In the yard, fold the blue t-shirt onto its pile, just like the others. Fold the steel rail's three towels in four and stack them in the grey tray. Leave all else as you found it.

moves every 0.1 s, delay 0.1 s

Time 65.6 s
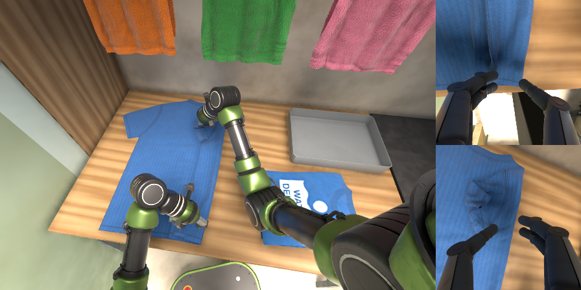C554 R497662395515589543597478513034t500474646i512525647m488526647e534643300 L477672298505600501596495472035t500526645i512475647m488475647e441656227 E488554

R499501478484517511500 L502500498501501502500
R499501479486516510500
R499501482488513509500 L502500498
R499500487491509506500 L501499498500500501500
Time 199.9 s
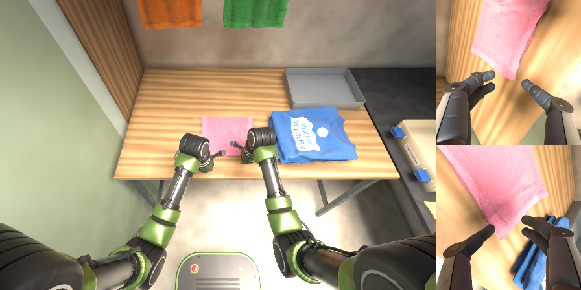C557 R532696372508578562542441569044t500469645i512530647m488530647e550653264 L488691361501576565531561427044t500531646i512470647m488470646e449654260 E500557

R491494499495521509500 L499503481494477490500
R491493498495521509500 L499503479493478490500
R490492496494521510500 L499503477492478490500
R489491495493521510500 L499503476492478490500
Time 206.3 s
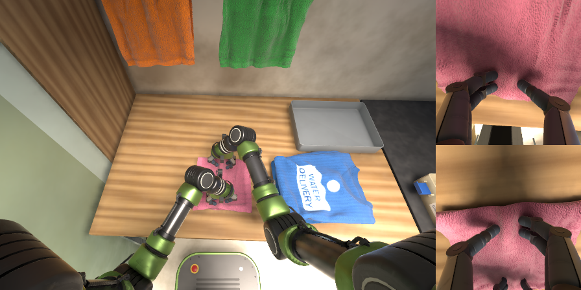C557 R504708359500600500600500496027t500479643i512523645m488523645e546650275 L503708318500600500600500496030t500522644i512475646m488476645e442655244 E500557

Ri500495500m500494500
Rt500504500i500495500m500495500 Lt500497500i500504500m500504500
Lt500499501
Rt500503500i500496500m500496500 Lt500498501i500503500m500503500
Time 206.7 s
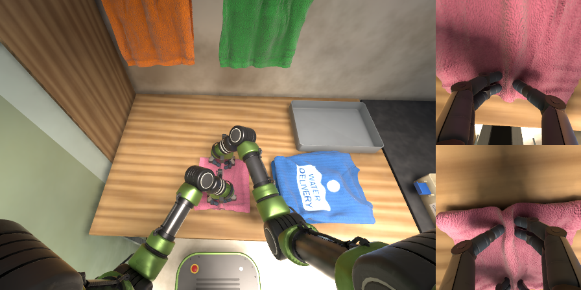C557 R504708359500600500600500496014t500485642i512517644m488516645e546650275 L503708318500600500600500496016t500515642i512482645m488483645e442655244 E500557

Lt500496499i500504499m500504499
Rt500505499i500495499m500495499 Lt500495499i500505499m500505499
Rt500508498i500492498m500493498 Lt500493498i500507499m500507499
Rt500510496i500491497m500491497 Lt500492497i500508498m500508498
Rt500513494i500488496m500489496 Lt500489496i500510497m500510497
Rt500515494i500487496m500487496 Lt500487495i500512496m500512496
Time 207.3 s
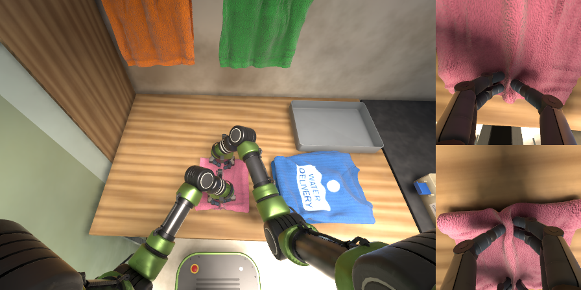C557 R504708359500600500600500496011t500487643i512515645m488515645e546650275 L503708318500600500600500496009t500512642i512486645m488486645e442655244 E500557

Rt500515493i500486495m500486495 Lt500485493i500514495m500513495
Rt500514494i500489496 Lt500485493i500514494m500514495
Rt500514494i500489496m500485494 Lt500485493i500515494
hold
Ri500489496m500484494
Ri500488495 Lm500514494
Rt500515493
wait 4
R500495500 L500495499
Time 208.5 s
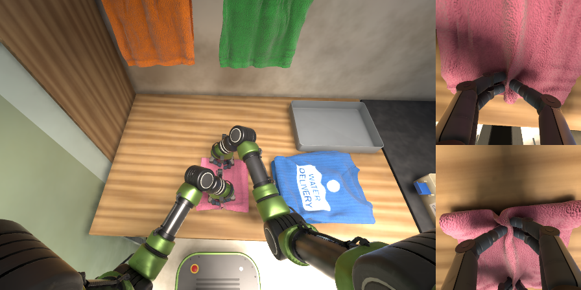C557 R504708359500600500600500496005t500490642i512511644m488514645e546650275 L503708318500600500600500496005t500510642i512488645m488488645e442655244 E500557

R500488500 L500489499
R500478500 L500479499
R500470499m500483493 L500471499
R500465499 L500465498
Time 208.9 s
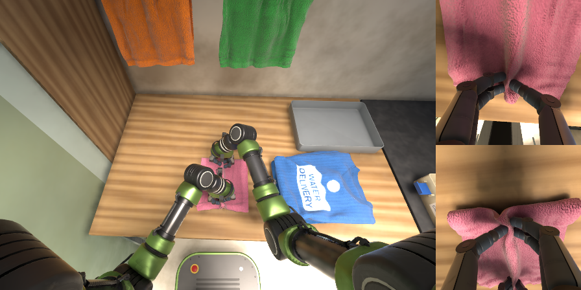C557 R504704359500600500600500496004t500491641i512510644m488515646e546650275 L503704318500600500600500496004t500510642i512488645m488489645e442655244 E500557

R500464499i500488495 L500463498
R500463499 L500463499
R501463499 L500463499500501500500
R501463499 L500463499
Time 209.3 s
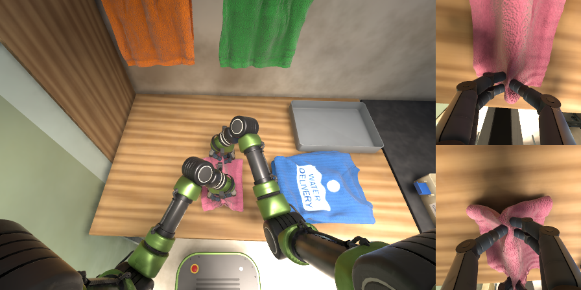C557 R504693359500600500600500496004t500491641i512510644m488515646e545650275 L503693318500600500600500496004t500510642i512488645m488489645e443655245 E500557

R501464499 L500464499
R501467499500502501500 L500467499502503502500
R501471499500503502500 L499471498504506504500
R503475499500505503500 L496476499507510506500
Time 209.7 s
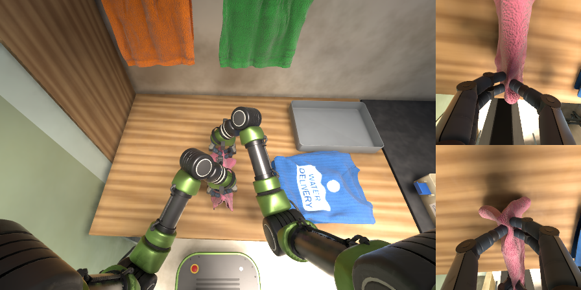C557 R505682358500600500600500495004t500491641i512510644m488515646e545649277 L503682318499600501600501494004t500510642i512488645m488489645e444655247 E500557

R505478499500506504500 L494479499508513508500
R508481498500507505500 L491481500509514509500t500485493
R510483498500507505500 L489483500509514509500
R510486498500507505500 L488486501509514509500t500485493
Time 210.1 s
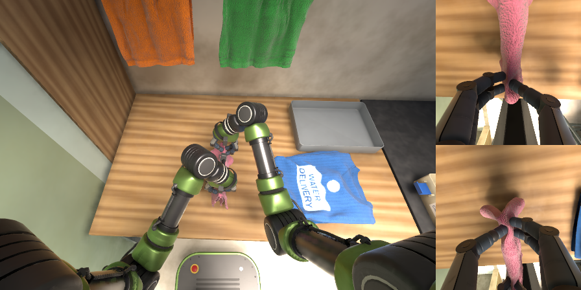C557 R506675358495600500599505488004t500491641i512510644m488515646e546649277 L500675318492599511598510481004t500509642i512488645m488489645e446655249 E500557

R510488498500507504500 L488488501509515509500i500515494
R509491497500507504500 L488491501509515509500
R509493497501507505500 L489493501510515509500m500514494
R509494497501507505500 L489495502510514508500
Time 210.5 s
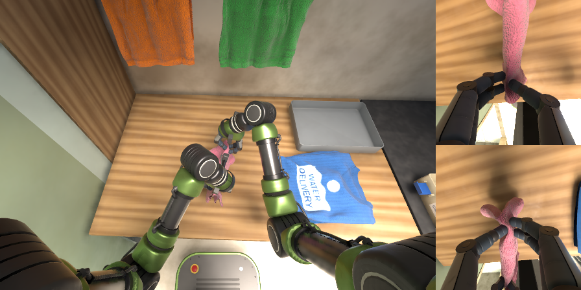C557 R509671358490600501598510481004t500491641i512510644m488515646e548650276 L496671319485596523592522467003t500508642i512487646m488489645e446655250 E500557

R509495497501507505500 L490496503511514507500t500485493
R509496496501507505500 L490496504511514507500
R508497496501508505500 L491496504512514507500i500516493m500515494
R508496497501508505500 L491497505512514507500
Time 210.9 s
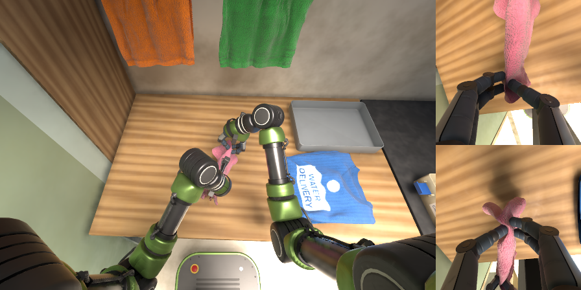C557 R512670357485599503595516473004t500491641i512510644m488515646e549651273 L493670321482591537584533457003t500508642i512487646m488488645e444655247 E500557

R509496497501508505500 L492497505512514506500
R509496498502508505500 L492497507512514506500
R510496498502508506500 L492497508512514505500
R510496498502509506500 L492496509513514505500
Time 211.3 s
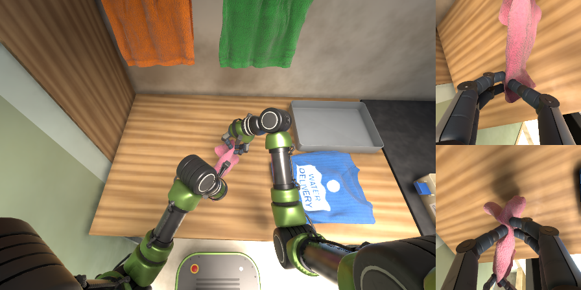C557 R515669357480598506591521465003t500491641i512510644m488515646e551652269 L490669323483584551574545450002t500508642i512488646m488489646e442655243 E500557

R510496498502509506500 L492496510513514505500i500516493
R510495499503509506500 L494496511513514505500
R511496499503509506500 L495496513513514505500t500485493m500515493
R511495500504510507500 L497496515513514505500
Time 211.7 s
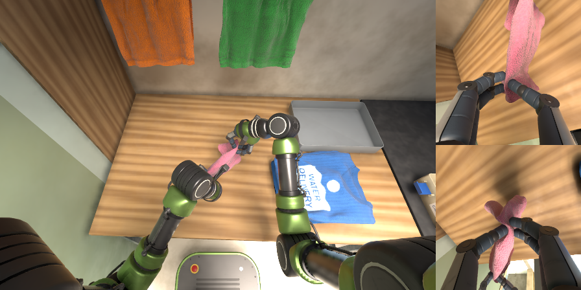C557 R518667357474596511586528457003t500492641i512510644m488515646e553653264 L488668328488575565563556446002t500507642i512488646m488489646e438655239 E500557

R513495501504511507500 L498495518513514505500
R513494503504512507500 L498495520513514505500
R514494505505512508500 L499494522513514505500
R515494509506512508500 L501494526512513505500
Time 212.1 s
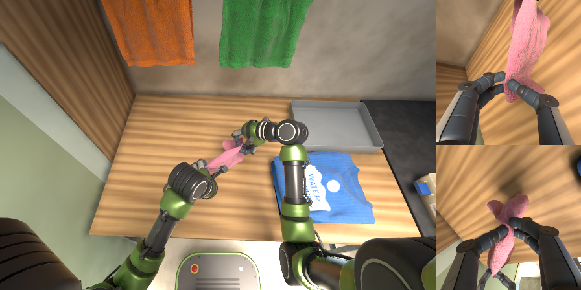C557 R522666358468593518577537448003t500492641i512510644m488514646e554654259 L488666334496565576552567446002t500507642i512488646m488489646e437654237 E500557

R517493512507513508500 L504493529512512506500
R518494515507513508500 L507493532510510506500
R518493517507513508500 L510494532509509507500
R518494519507512507500 L511493533508507507500
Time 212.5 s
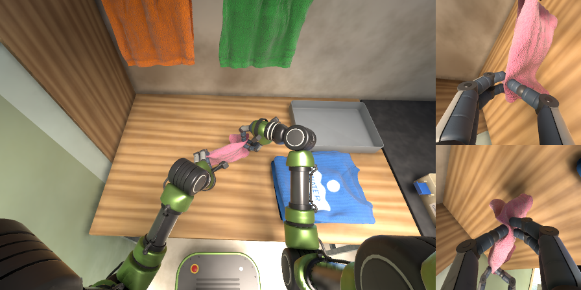C557 R527664362463588530566547441003t500492641i512510644m488514646e554655255 L490664344503555583540576449001t500507642i512488646m488489646e439655239 E500557

R518494520507512507500 L512494532507506508500m500516493
R518494521507511506500 L513493532506505508500
R518494522508510506500 L514493531504504508500
R518494524508510505500 L515493531503503508500i500517493
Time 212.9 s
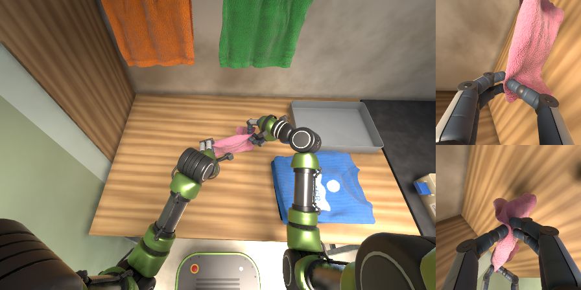C557 R532662369461583541554556438002t500492641i512510644m488514646e555655254 L494662355504549587530583452001t500507642i512488646m488489646e444655246 E500557

R518495525508510505500 L516494531503502509500
R518495526507510505500 L517494531502502510500
R518495526507509505500 L516494531502502510500
R517494526508509504500 L516494530501501510500t500485493
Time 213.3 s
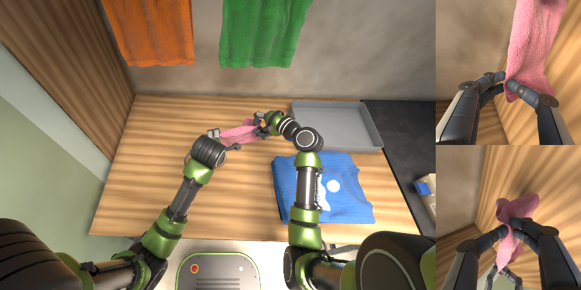C557 R538660377462576552544564437002t500492641i512510644m488514646e555655255 L499660365501547588520586454001t500507642i512488646m488489646e450654257 E500557

R517494526508509503500t500513494 L516494530501501510500
R517494527508509503500 L517494530501501510500i500517492
R517495526507508503500i500488495 L517494529501501510500
R515495523506507503500 L514494525501501509500
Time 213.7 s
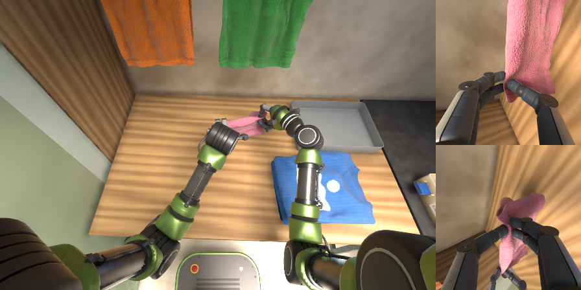C557 R544659386464570561535571439001t500492641i512510644m488512646e556654258 L504659375497546589510589455001t500506642i512488647m488489646e458652267 E500557

R512496518505506502500t500514494 L511495520500501507500
R507497511m500485494 L506497512
hold
Rt500514493i500486494m500484493
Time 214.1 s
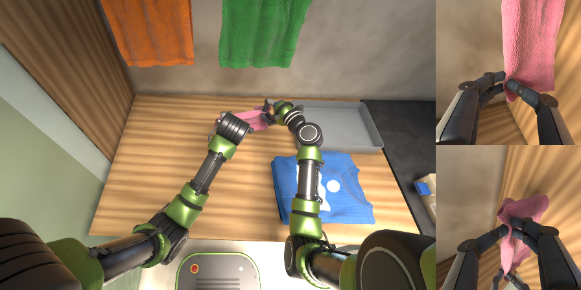C557 R548658392466566567530575441001t500493642i512510645m488512646e557654261 L508658381495545589503589455001t500506642i512488647m488489646e463649274 E500557

L499499499
Rm500484493
hold
hold
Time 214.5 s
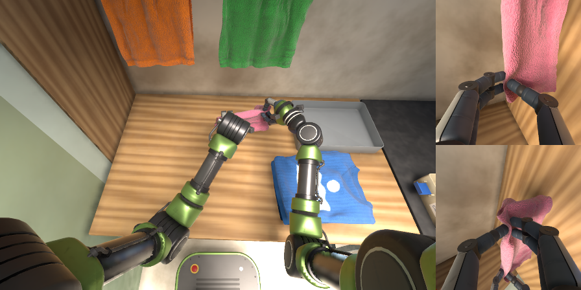C557 R548658393467566567530575441001t500493642i512510645m488512646e557654262 L508657382495545589503589455001t500506642i512488647m488489646e464648275 E500557

hold
hold
hold
hold
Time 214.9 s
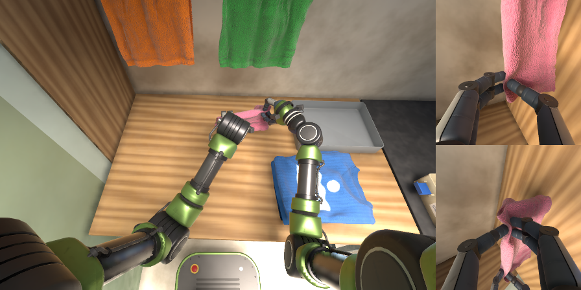C557 R548658393467566567530575441001t500493642i512511645m488511646e557654262 L508658382495545589503589455001t500506642i512488647m488489646e464648275 E500557

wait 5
B500499499
B503493494
B507481486
B512468476
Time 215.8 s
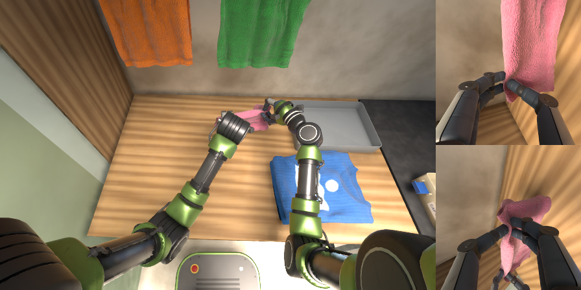C557 R549657393467566567530575441001t500493642i512511645m488511646e557654262 L509657382495545589504589455001t500506642i512488647m488489646e464648275 E500557

B516457467
B519449460
B520443456
B521440454
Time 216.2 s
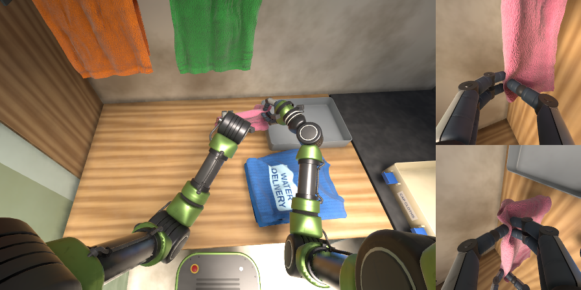C557 R548658393467566567530575441001t500493642i512511645m488511646e554653261 L509658382495545589503589455001t500506642i512488647m488489646e461648273 E500557

Lm500517493 B521441454
R499498497 B519445456
Lt500485492 B517451461
Lm500517492 B514459468
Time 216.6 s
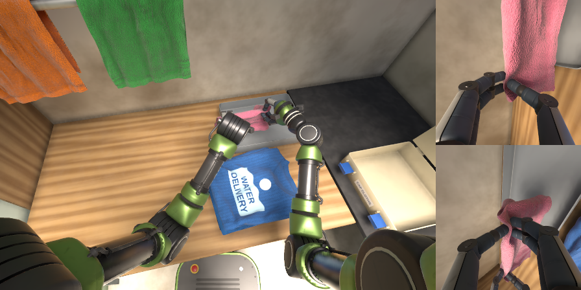C557 R547658392467566567530575441001t500493642i512511645m488511646e553654261 L508658381495545589503589455001t500506642i512488647m488489646e459648272 E500557

R497498498501500500500 B511470477
B507483486
hold
hold
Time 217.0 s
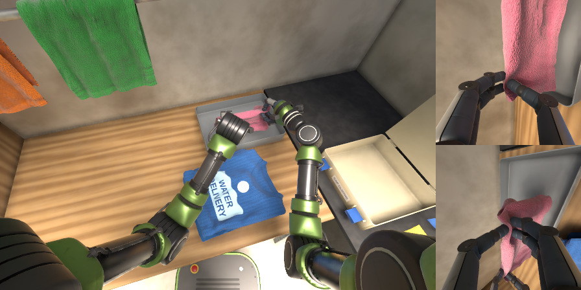C557 R546658392466566567529575441001t500493642i512511645m488511646e554654261 L507658381494545589503589455001t500506642i512488647m488489646e461648274 E500557

hold
hold
L504500500500500501500
L503500500
